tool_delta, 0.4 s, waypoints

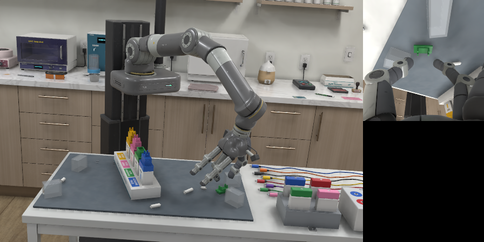R 195 618 1353, -19 96 18, -81 -5 -58, 43, tips 0 -34 176, 30 125 157, 0 32 178, -30 125 157. Base. Camera 697, 2 30 95, 100 -6 0

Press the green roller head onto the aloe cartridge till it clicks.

R503500507500501500501t500500500i500500500m500500500r500500500 B500500500
